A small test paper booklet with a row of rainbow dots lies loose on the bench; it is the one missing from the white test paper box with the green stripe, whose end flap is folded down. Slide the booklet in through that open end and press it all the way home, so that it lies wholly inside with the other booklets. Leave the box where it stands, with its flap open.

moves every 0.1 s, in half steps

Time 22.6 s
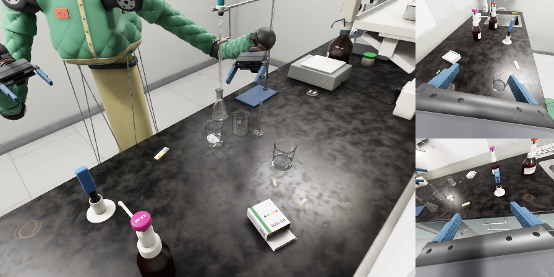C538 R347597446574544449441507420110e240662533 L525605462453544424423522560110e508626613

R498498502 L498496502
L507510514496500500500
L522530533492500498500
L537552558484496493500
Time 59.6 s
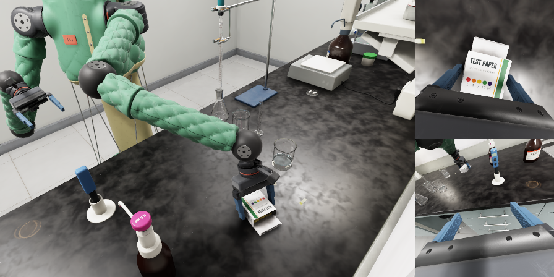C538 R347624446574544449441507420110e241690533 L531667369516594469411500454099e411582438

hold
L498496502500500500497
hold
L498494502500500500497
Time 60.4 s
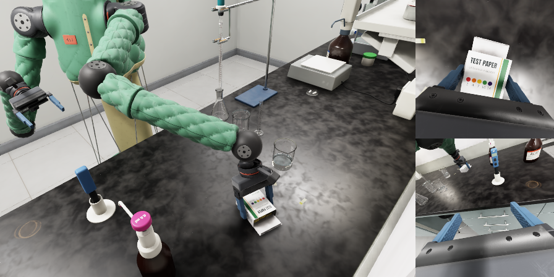C538 R347624446574544449441507420110e241690533 L531667370516594470411500454088e411582438

hold
L498496502498500500497
hold
L498496502500500500497
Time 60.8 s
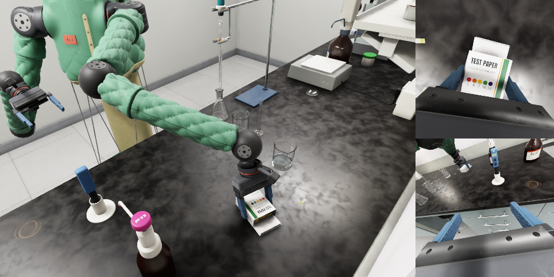C538 R347624446574544449441507420110e241690533 L531667370516594469411500454082e411582438

hold
hold
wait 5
L500492502
L500486500
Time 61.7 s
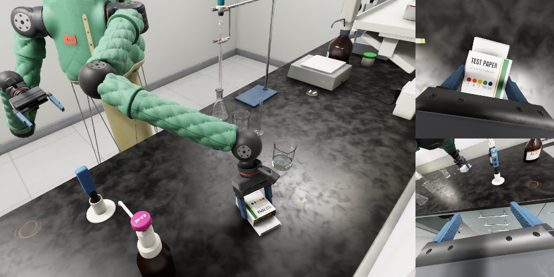C538 R347624446574544449441507420110e241690533 L531667370516594469411500454081e411582438

L507482488
L515482477
L524486467
L528492461
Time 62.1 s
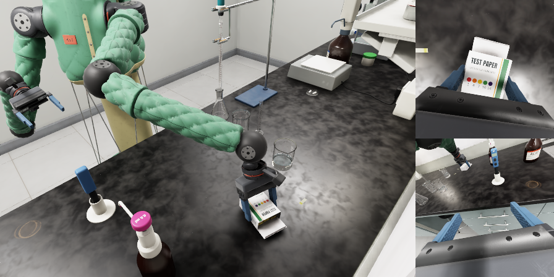C538 R347624446574544449441507420110e241690533 L534664365516594470411500454081e416582438

L524500463
L520504469
L509508482498502500500
L502506496
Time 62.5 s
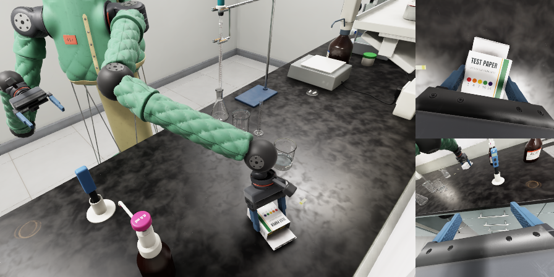C538 R348624446574544449441507420110e241690533 L538666358515594469411500455081e424585439

hold
L496496502
hold
hold
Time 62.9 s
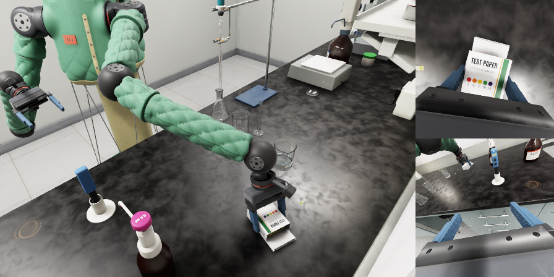C538 R347624446574544449441507420110e241690533 L538667358515594469411500455081e424586439

L500496502500500500517
hold
hold
hold
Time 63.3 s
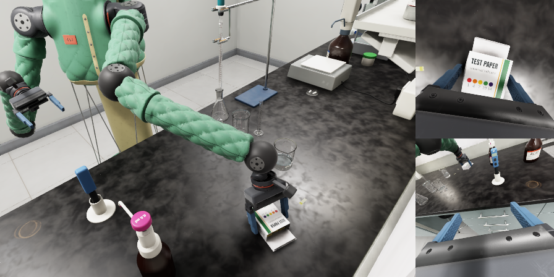C538 R347624446574544449441507420110e241690533 L539667358515594469411500455098e424586439

L498492504500500500512
L496480506
L494464510e502488498
L491442514e490474498
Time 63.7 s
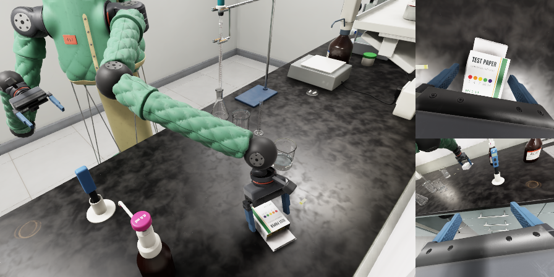C538 R347624446574544449441507420110e241690533 L538663359515594469411500455110e423584439

L489426519e486466495
L489416521e482464497
L489416521e484468497
L489422519e488468497
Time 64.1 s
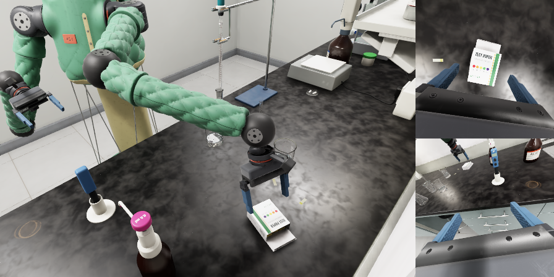C538 R347624446574544449441507420110e241689533 L536648362515594469411500455110e417574438

L491430518
L493446514
L494466508
L498480506
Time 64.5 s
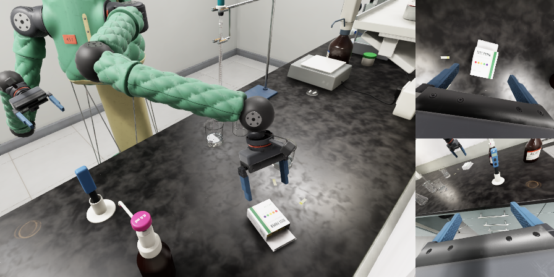C538 R347624446574544449441507420110e241689533 L535637365515594469411500455110e414568437

hold
hold
L498496502
hold
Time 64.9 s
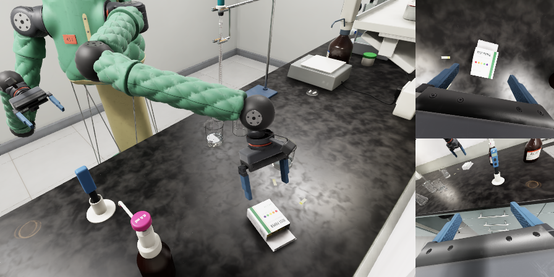C538 R347624446574544449441507420110e241689533 L535637365515594469411500455110e414567437

hold
hold
hold
hold
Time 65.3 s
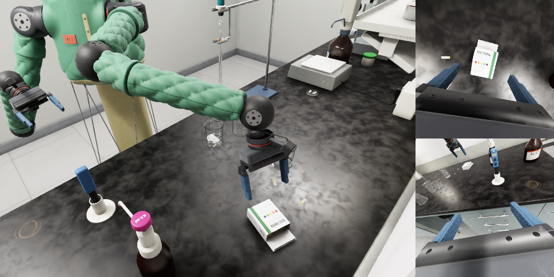C538 R347624446574544449441507420110e241689533 L535637365515594469411500455110e414567437

done
